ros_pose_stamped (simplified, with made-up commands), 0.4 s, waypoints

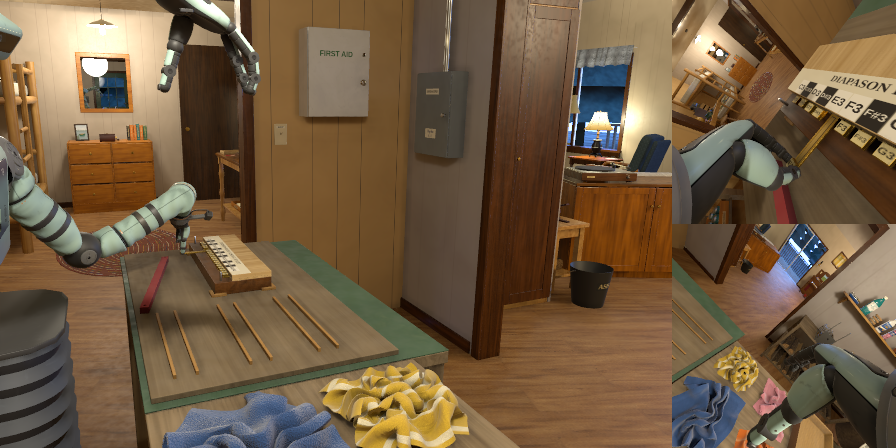R 380 -412 521, 0 0 -100, 100 0 0, 81, tips 13 -10 103, 18 89 104, 3 90 105. L 463 525 59, -6 0 -100, -6 -100 1, 2, tips 14 -30 104, 13 -50 106, 6 -38 54. Base. Camera 251 -1079 506, 40 89 -23, 91 -41 1
right_pose: {position: {x: 0.3797, y: -0.4119, z: 0.5207}, orientation: {x: -0.707, y: -0.707, z: -0.001, w: 0.001}}
right_gripper: {position: 0.0806}
right_thumb: {thumb_x: 0.0126, thumb_y: -0.0103, thumb_z: 0.1033}
right_index: {index_x: 0.0178, index_y: 0.0890, index_z: 0.1043}
right_middle: {middle_x: 0.0034, middle_y: 0.0896, middle_z: 0.1053}
left_pose: {position: {x: 0.4633, y: 0.5254, z: 0.0594}, orientation: {x: 0.999, y: -0.032, z: -0.032, w: 0.002}}
left_gripper: {position: 0.0018}
left_thumb: {thumb_x: 0.0138, thumb_y: -0.0296, thumb_z: 0.1042}
left_index: {index_x: 0.0131, index_y: -0.0501, index_z: 0.1056}
left_middle: {middle_x: 0.0055, middle_y: -0.0380, middle_z: 0.0535}
base: {forward: 0.0000, left: 0.0000, turn_left: 0.000}

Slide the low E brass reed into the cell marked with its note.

right_pose: {position: {x: 0.3792, y: -0.4119, z: 0.5208}, orientation: {x: -0.707, y: -0.707, z: -0.001, w: 0.001}}
left_pose: {position: {x: 0.4773, y: 0.5256, z: 0.0593}, orientation: {x: 0.999, y: -0.032, z: -0.031, w: 0.002}}
left_gripper: {position: 0.0000}
left_thumb: {thumb_x: 0.0128, thumb_y: -0.0346, thumb_z: 0.1022}
left_index: {index_x: 0.0141, index_y: -0.0431, index_z: 0.1026}
left_middle: {middle_x: 0.0055, middle_y: -0.0375, middle_z: 0.0540}
base: {forward: 0.0000, left: -0.0001, turn_left: 0.000}
